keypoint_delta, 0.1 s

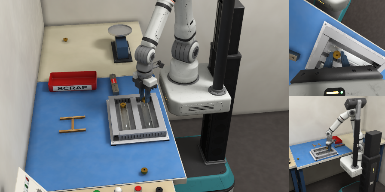R 6 1046 1483, 0 100 0, 67 0 -74, 24. Base. Camera 1959, 0 57 82, 100 0 0

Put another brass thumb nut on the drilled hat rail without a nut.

R500502500516500482484500518 B500500500
